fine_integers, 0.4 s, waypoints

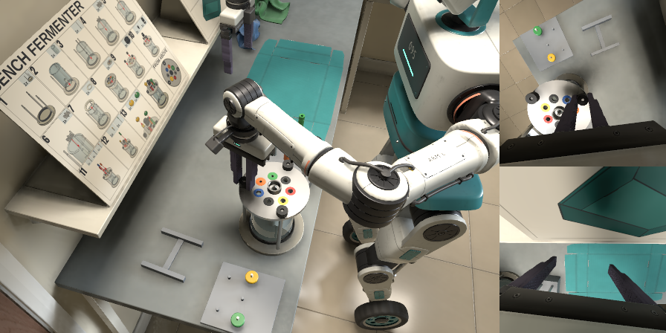R 550 -240 232, 0 0 -100, -39 -92 0, 128. L 522 198 194, 0 0 -100, 84 -54 0, 25. Base. Camera 501 791 973, 1 -63 -77, -100 -2 0
55013,-23973,23164,-30755,6242,-10,12800,52198,19844,19382,27536,15085,2,2504,0,0,0

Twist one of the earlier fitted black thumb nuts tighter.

55007,-23966,23204,-30739,6329,-21,12800,52142,19834,19455,26745,16455,-1,1203,-1,3,4
